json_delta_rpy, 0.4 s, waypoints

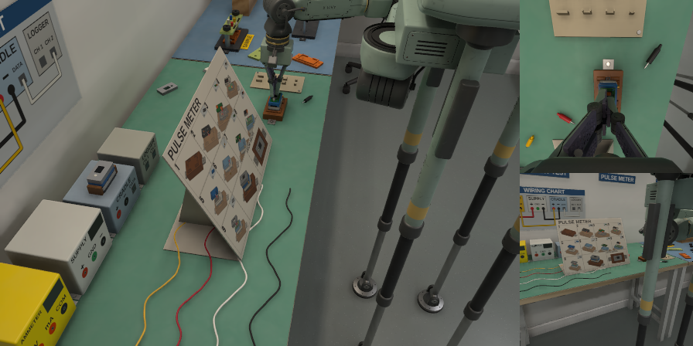R 507 -202 836, 1 0 -100, -100 -1 -1, 0. Base. Camera 330 922 1550, 14 -72 -68, -98 -20 1

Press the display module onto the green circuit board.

{"arm": {"position": {"x": -0.6, "y": -7.4, "z": -11.0}, "rotation": {"roll": 0.0, "pitch": 0.0, "yaw": -0.5}}, "base": {"forward": 0.5, "left": -0.1, "turn_left": 0.0}}
